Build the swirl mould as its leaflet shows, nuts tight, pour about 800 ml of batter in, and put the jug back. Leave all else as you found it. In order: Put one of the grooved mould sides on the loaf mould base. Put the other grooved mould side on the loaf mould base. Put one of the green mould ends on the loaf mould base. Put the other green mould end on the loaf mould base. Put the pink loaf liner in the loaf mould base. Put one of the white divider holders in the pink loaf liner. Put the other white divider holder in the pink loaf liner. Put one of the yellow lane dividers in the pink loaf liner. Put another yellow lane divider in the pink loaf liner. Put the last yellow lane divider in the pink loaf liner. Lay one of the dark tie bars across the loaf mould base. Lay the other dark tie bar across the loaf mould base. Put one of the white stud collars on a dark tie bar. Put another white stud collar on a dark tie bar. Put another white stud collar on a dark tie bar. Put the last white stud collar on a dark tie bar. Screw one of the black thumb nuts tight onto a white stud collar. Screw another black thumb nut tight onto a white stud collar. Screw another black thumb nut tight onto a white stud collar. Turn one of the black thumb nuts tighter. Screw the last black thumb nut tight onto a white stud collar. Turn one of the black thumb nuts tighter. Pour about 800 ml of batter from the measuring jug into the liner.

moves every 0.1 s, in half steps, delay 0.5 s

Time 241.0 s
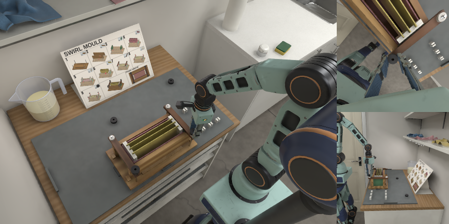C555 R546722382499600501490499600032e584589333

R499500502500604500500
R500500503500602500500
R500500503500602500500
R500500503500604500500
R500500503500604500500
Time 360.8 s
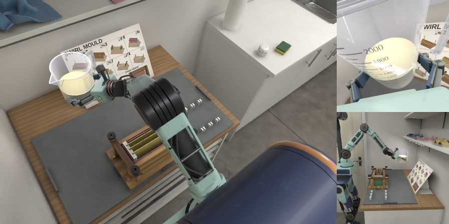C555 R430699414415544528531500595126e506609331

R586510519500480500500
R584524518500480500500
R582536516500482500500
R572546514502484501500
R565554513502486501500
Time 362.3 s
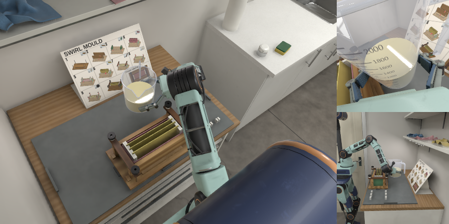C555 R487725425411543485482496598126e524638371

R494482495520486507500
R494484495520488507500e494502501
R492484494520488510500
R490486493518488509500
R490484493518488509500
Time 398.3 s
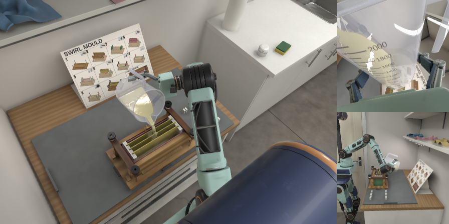C555 R480707417403515479480406527128e534634371

R500498500
hold
hold
hold
hold
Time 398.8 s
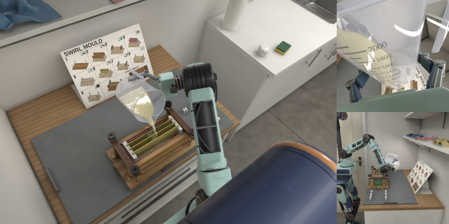C555 R481707417403514479480406527128e534634371

hold
hold
hold
hold
hold
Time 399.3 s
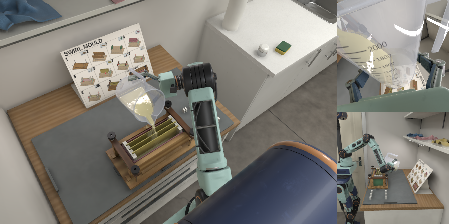C555 R481707417403514479480406527128e534634371

hold
hold
hold
hold
hold
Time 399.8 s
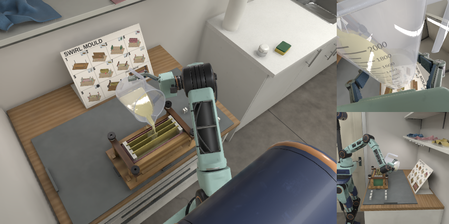C555 R481707417403514479480406527128e534634371

hold
hold
hold
hold
hold
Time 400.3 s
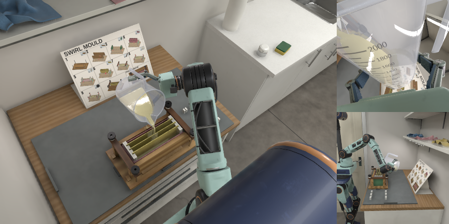C555 R481707417403514479480406527128e534634371

hold
hold
hold
hold
R500502500498500499500
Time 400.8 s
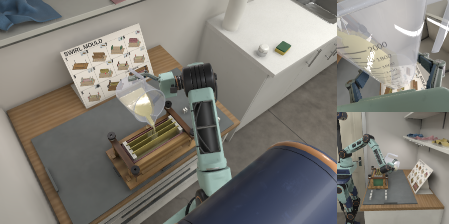C555 R481707417403514479480406527128e534634371

R499506502495500496500
R498512503490500493500
R496518505487500490500
R495522506486500489500
R495526506482500487500
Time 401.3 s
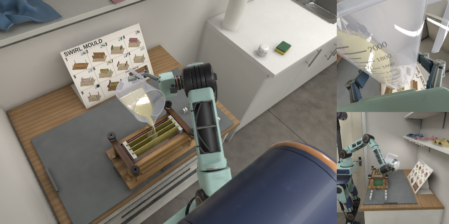C555 R481707417403514479480406527128e534634371

R500526507481504486500
R504522511482508487500
R509516512484510488500
R509512512484510488500
R506506509489508492500
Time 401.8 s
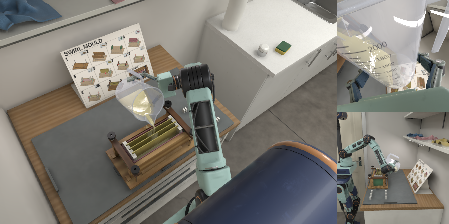C555 R480712418405519477473411536128e533637372

R504502505494504495500
hold
R500498500497500500500
R500498500
hold
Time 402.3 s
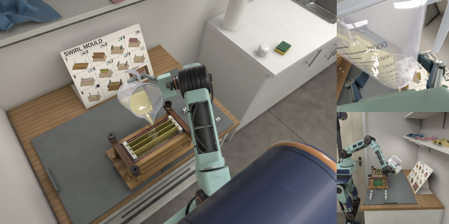C555 R481717421406527480467421552128e531638373

hold
hold
hold
hold
hold
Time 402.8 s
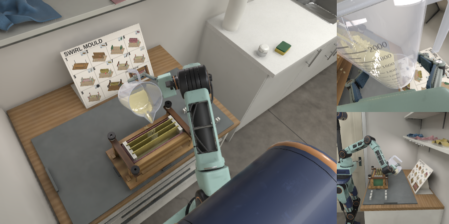C555 R481717422406527480467423554128e531638373

hold
hold
hold
hold
hold
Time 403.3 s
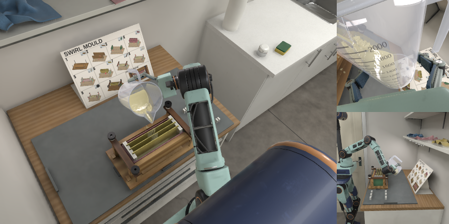C555 R481717422406527480467423554128e531638373

R498494493506496505500
R492488487516492509500
R492482484520490513500
R494476485519490514500
R498474489518492513500
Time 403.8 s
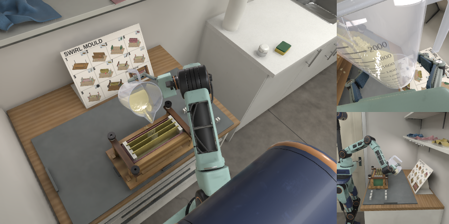C555 R481717422406527480467423554128e531638373

R502474494516496512500
R504474495513498512500
R505476494512500511500
R506476492513500510500
R506476492513500510500
